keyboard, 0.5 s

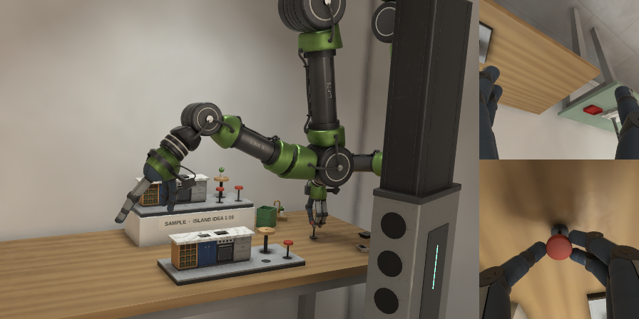R 288 511 1774, 0 100 1, 34 1 -94, 24, tips 0 -23 145, 12 19 147, -12 19 146. L -194 307 1106, -35 91 22, -54 0 -84, 126, tips 0 75 145, 12 -74 147, -12 -74 147. Base. Camera 580, 1 17 99, 100 -4 0

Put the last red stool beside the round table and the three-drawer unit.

R> a57 r49 s83 q7 x18 thumb 0 8 -3 index 0 -6 -2 middle 0 -7 -2
